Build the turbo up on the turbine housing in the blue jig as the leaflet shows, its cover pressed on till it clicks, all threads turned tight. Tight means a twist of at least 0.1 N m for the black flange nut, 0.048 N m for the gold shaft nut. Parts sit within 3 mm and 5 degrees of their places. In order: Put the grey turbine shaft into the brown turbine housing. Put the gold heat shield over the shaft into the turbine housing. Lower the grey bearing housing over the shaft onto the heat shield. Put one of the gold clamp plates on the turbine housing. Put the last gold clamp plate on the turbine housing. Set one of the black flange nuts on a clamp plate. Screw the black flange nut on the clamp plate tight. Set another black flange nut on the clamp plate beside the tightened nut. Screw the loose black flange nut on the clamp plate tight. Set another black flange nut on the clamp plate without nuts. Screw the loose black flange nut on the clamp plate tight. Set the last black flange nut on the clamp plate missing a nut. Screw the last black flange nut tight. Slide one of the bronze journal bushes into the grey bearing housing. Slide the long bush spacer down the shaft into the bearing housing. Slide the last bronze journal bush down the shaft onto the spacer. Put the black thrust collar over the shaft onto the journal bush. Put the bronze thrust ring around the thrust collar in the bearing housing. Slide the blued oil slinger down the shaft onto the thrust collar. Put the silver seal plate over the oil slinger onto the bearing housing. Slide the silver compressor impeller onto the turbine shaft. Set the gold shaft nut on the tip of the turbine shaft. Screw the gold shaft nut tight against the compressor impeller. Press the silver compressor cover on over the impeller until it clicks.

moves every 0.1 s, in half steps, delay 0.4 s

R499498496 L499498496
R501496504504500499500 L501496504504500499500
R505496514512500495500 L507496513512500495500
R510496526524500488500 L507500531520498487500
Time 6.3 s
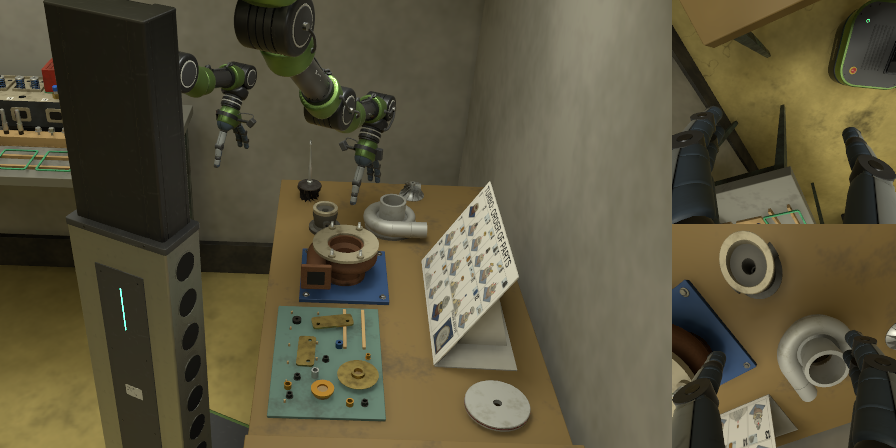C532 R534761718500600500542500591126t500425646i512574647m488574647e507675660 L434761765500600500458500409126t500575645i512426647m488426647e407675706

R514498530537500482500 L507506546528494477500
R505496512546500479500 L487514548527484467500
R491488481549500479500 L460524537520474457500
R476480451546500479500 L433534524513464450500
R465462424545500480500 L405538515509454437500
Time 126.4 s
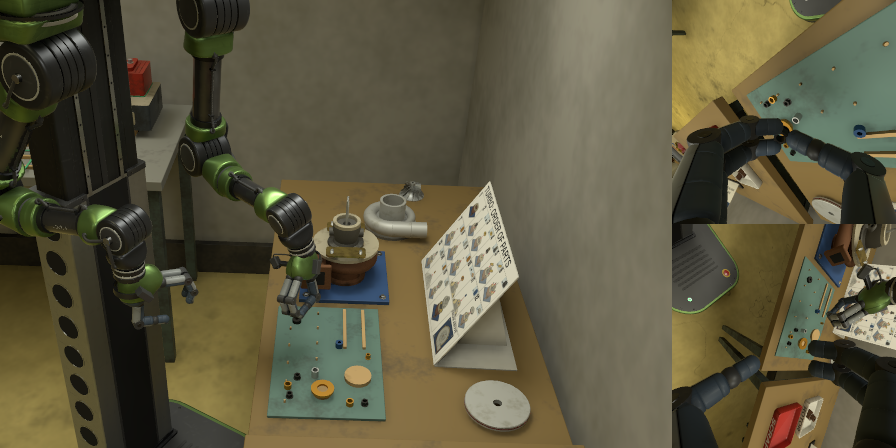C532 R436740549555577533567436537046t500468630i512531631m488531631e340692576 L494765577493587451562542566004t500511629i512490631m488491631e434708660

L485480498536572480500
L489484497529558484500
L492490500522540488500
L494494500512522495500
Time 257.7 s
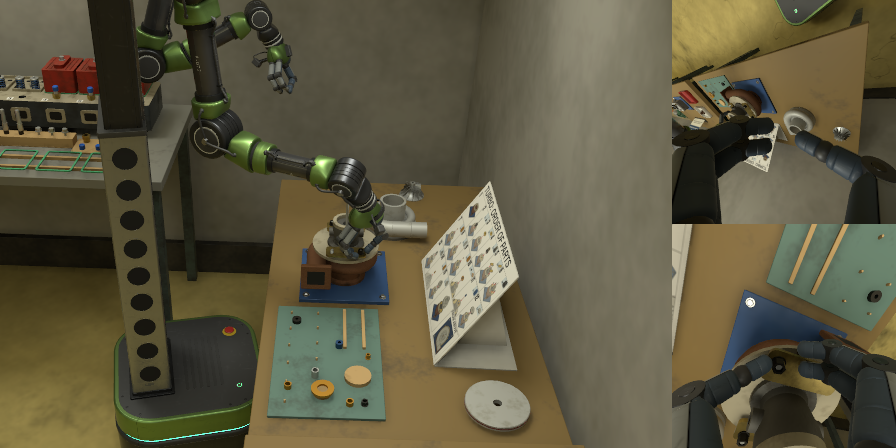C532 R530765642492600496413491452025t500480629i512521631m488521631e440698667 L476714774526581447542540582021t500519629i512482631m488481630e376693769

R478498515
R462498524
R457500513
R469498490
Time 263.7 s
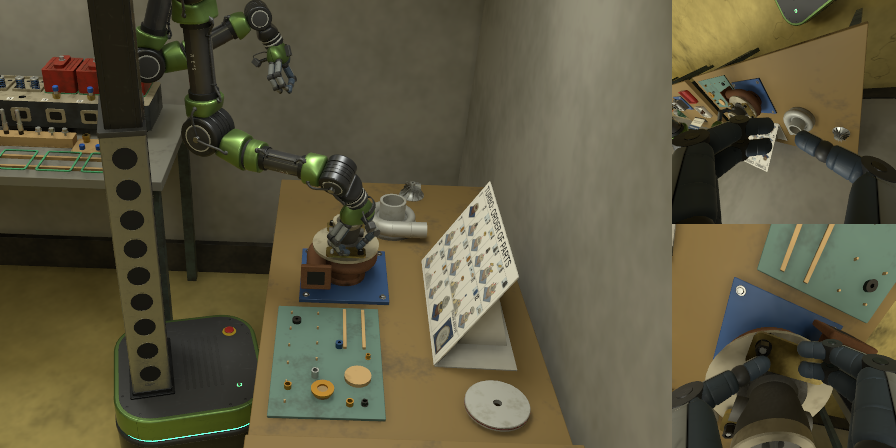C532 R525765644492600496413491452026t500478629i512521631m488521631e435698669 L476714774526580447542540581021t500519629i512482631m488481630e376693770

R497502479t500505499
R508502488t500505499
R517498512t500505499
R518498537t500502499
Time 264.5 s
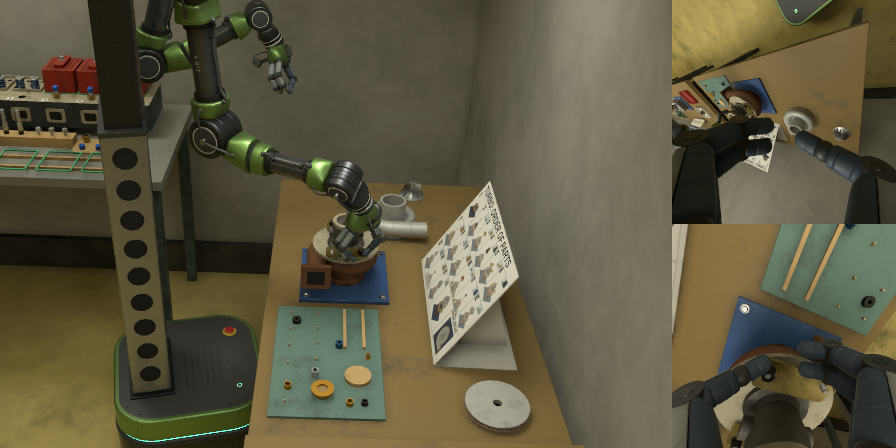C532 R529765638492600496413491452025t500479630i512521631m488521631e439698667 L476714774526581447542540582021t500519629i512482631m488481630e376693769

hold
hold
R499500501500492500500t500503500i500496499m500496499
R499500501500484500500t500502499i500498499m500498499
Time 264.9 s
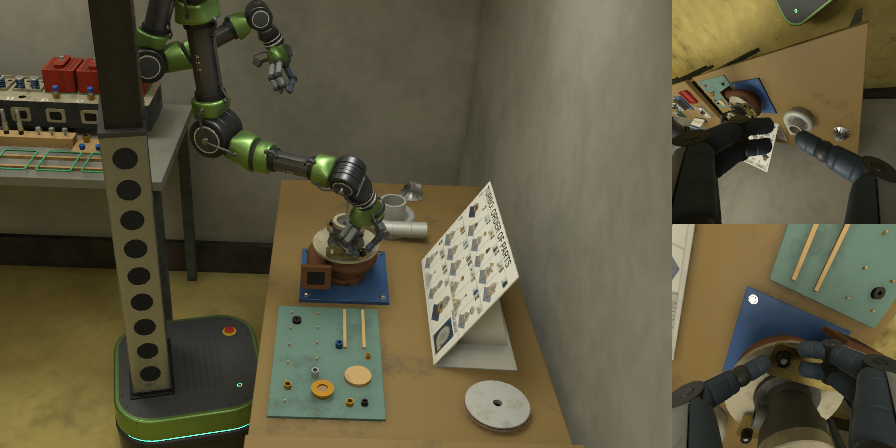C532 R531765643492600496413491452025t500479629i512521631m488521631e439698667 L476714774526581447542540581021t500519629i512482631m488481630e376693770

R499498501500468500500t500503500i500496500m500497500
R499498501500456500500t500502499i500499499m500499499
R497498503500444500500t500501500i500498500m500498500
R498500504501440499500t500501500
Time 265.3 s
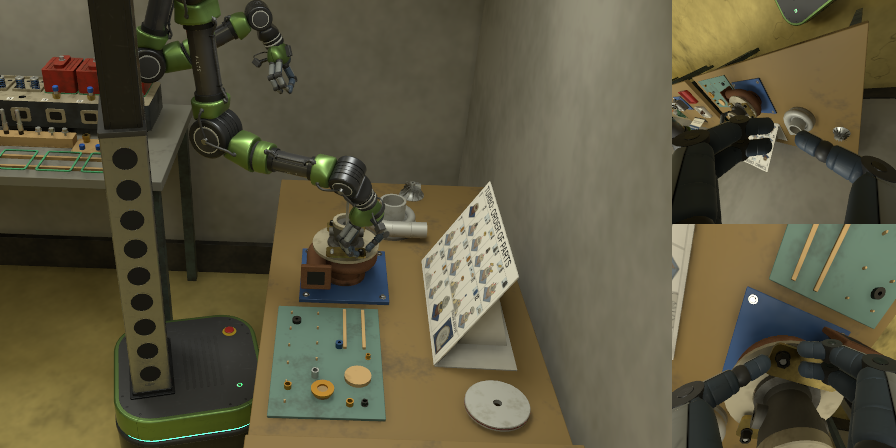C532 R530765643492600496413491451025t500479629i512521631m488521631e439698667 L476714774526581447542540582021t500519629i512482631m488481630e376693770

R498500504501438499500t500499501i500500501m500501501
R498498504500438500500t500501500i500499500m500499500
R497500503500442500500t500500501
R497502503500448500500m500499500
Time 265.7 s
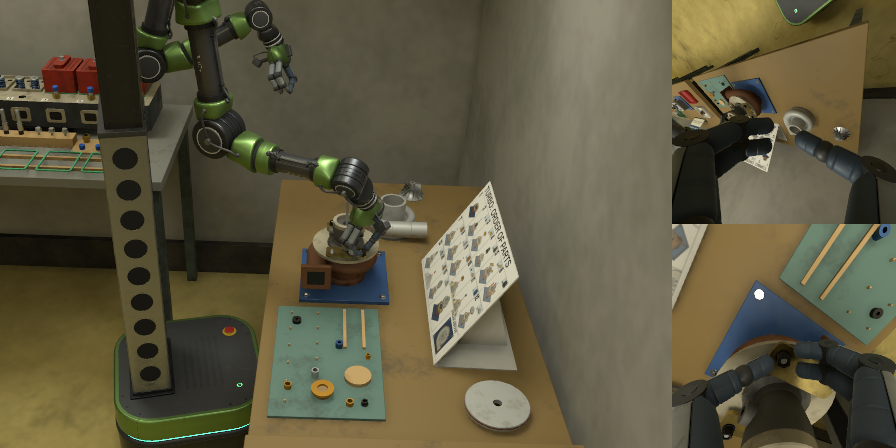C532 R531765643494600494427491433019t500482629i512518630m488518630e442697666 L476714774526581447542540582021t500519629i512482631m488481630e376693770

R497502503500462500500
R497502503501476501500
R496502501501488501500
R497502500
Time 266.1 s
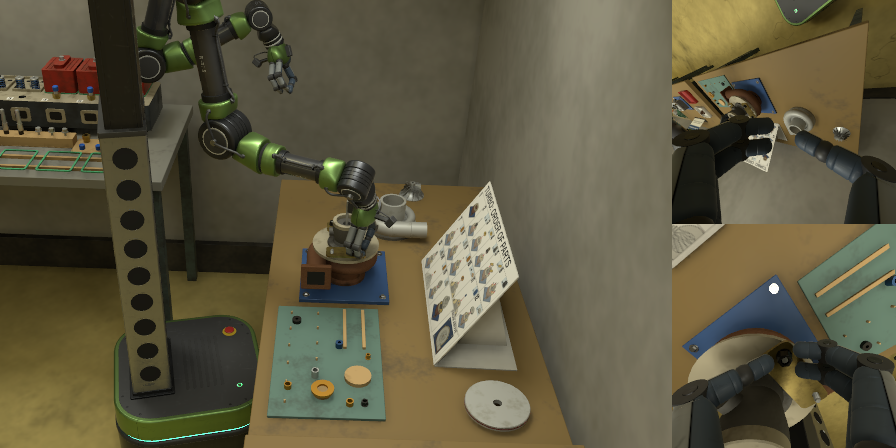C532 R531765644497600492456491411018t500482629i512517631m488517630e445697665 L476714774526581447542540582021t500519629i512482631m488481630e376693770

Rt500499500
hold
hold
hold
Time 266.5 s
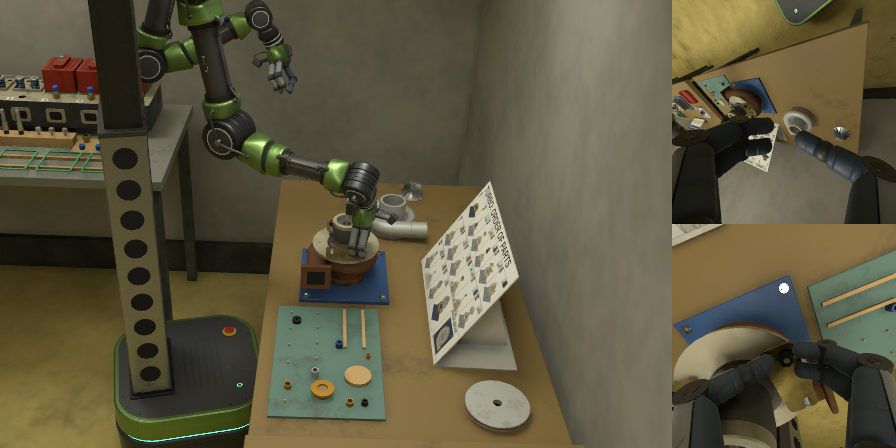C532 R531766644498600492473492404017t500482629i512517630m488517630e448697664 L476714774526581447542540582021t500519629i512482631m488481630e376693769

hold
Rt500499501
Rt500504501i500495500m500495500
hold
Rt500504500i500495500m500495500
Rt500505500i500495500m500495500
Ri500495500m500495500
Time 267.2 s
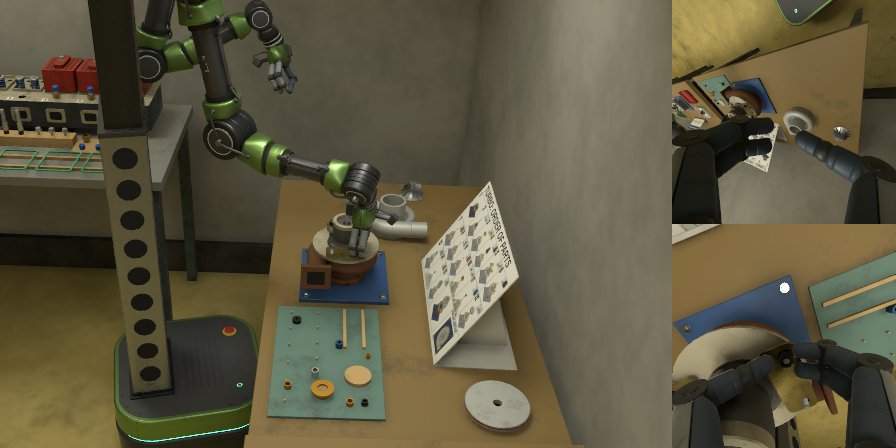C532 R531766644498600492474492404017t500482629i512517630m488517630e448696663 L476714774526581447542540582021t500519629i512482631m488481630e376693769

Rt500499500i500501500m500495500
Rt500501499i500499499m500499499
Rt500503498i500498498m500498498
Rt500506497i500496497m500497497
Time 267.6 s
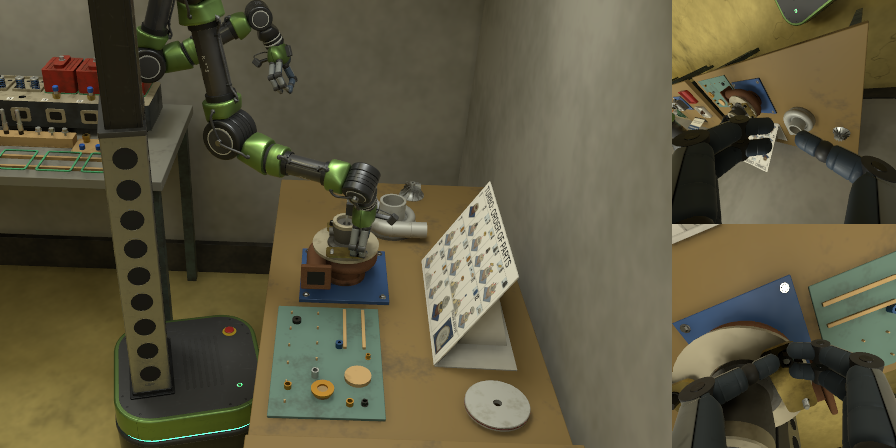C532 R531766644498600492474492404006t500488629i512511631m488511631e448696664 L476714774526581447542540582021t500519629i512482631m488481630e376693770

Ri500496498
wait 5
R497498497
hold
hold
Rt500506497i500496498m500496498
Rt500510494i500493496m500493496
R497498500499506499500t500512492i500491495m500491495
R497498500499512499500
